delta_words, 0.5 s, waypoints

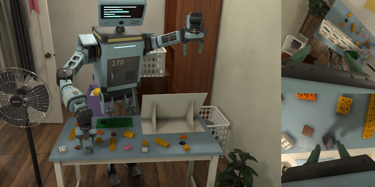R -304 789 1134, 0 100 0, 98 0 20, 52. L 329 316 1466, 0 100 0, -89 0 -46, 110. Base. Camera 828, 0 38 93, 100 0 0

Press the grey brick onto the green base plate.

R down 19 away 1 tipaway 0 L away 1 B500500500
